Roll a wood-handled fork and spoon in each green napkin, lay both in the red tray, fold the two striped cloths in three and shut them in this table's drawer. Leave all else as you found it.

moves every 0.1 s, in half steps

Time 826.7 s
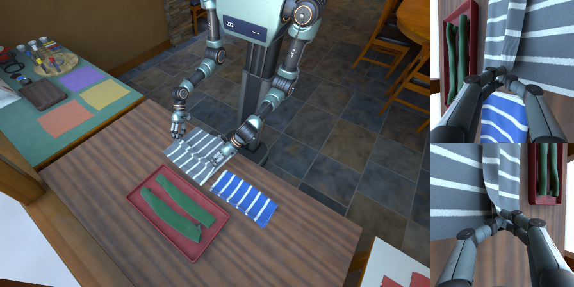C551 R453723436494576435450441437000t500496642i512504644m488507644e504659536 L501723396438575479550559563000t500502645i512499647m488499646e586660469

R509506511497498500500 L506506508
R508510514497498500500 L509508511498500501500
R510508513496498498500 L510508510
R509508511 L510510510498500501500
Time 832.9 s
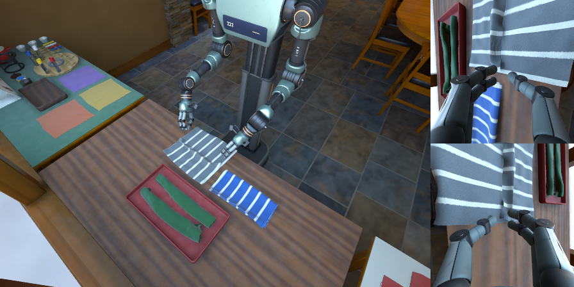C551 R464721454499576435448444436018t500482646i512517647m488517647e513658553 L517722410441578478551557564018t500518646i512483647m488483647e600659483

R542522518513500490500 L514522543513500487500
R537520514511498488500 L513520538513500487500
R530520512513498487500 L512520531513498487500
R520518509514500489500 L509520524513498487500
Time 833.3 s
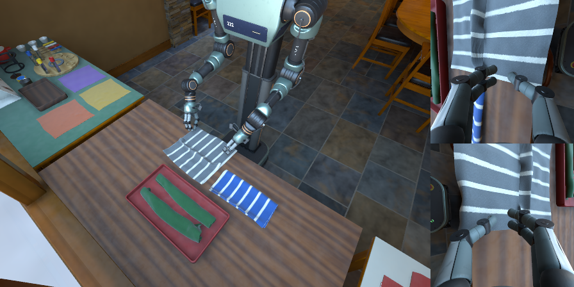C551 R471726457505581442445454431018t500482646i512517647m488517647e516658551 L520726417448584485555546570018t500518646i512483647m488483647e599658487

R513516507513500490500 L505516516511498488500
R508514504508500494500 L503514508
R502514503 L501514504503500498500
R502512503 L501514502
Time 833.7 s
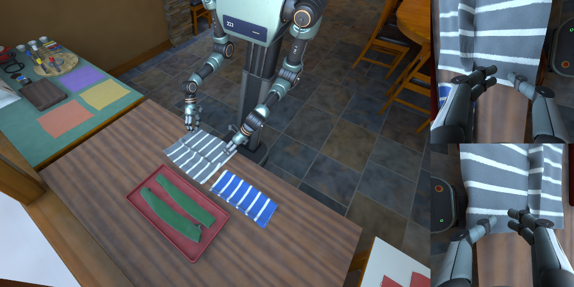C551 R472729458508584446443459429018t500482646i512517647m488517647e515658549 L520730419452587489557541572018t500518646i512483647m488483647e597659486

R502512503 L501512502
R502512503 L501510502
R500510503 L501508502
R500506503 L501506502
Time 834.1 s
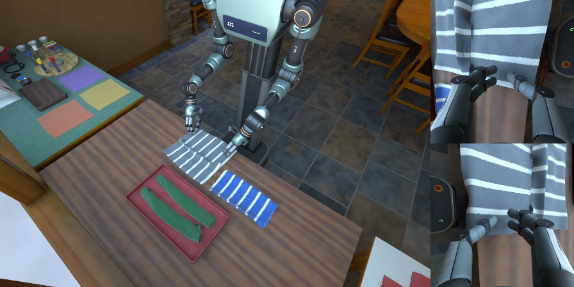C551 R473732458508583446443459429017t500483645i512517647m488517647e515658549 L521732419452587489556541572017t500517645i512483647m488483647e596659485

R501506502 L502506503t500501500
R500504500 L502506503
R498504497 L504506505
R496502495t500497501 L505504506t500504501
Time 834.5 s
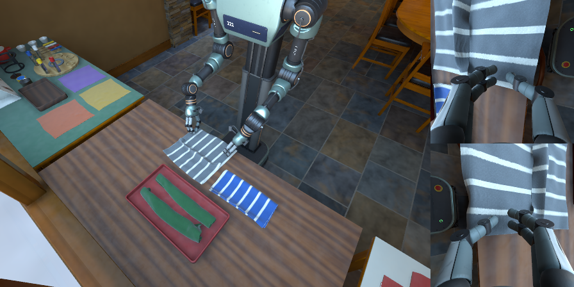C551 R473732458508583446443459429016t500484645i512517647m488517647e514658549 L521732420452587488556541572015t500515644i512483647m488483647e596659486

R493502495 L506502508
R493502495t500496501 L507502509t500506502
R493502495 L506502511
R496504495 L506502511t500507503
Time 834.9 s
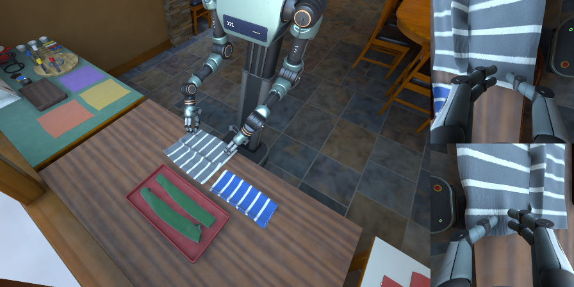C551 R472732457508584446443459429017t500483645i512517647m488517647e513659548 L522732421452587488556541572015t500515644i512483647m488483647e597658487

R498504497t500496502m500501500 L506502511t500508503i500499500m500499500
R500500500497498500500 L507500509498502501500t500508503
R502496503496498501500t500494502i500501500 L507498509498502504500t500509503i500498500
R505490506494500502500m500501500 L506490508499502506500t500509502
